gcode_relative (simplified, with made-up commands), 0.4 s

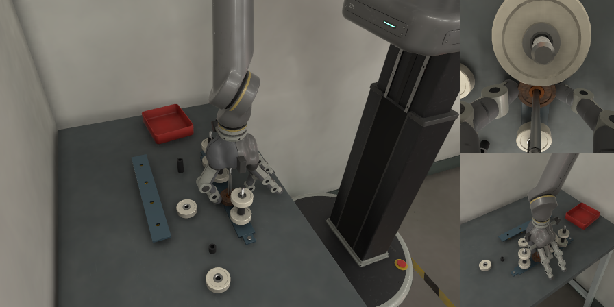R 505 100 28, 0 0 -100, -100 0 0, 42, tips 0 -34 175, 30 119 162, 0 31 178, -30 113 167. Base. Camera 725 641 629, -29 -72 -63, -94 35 2

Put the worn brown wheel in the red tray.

G91 G1 X0.1 Y0.1 Z13.3 A0.0 B0.0 C0.0 S27.4
M100 (index) 0.0 -9.1 5.8
M100 (ring) 0.0 -3.0 2.5
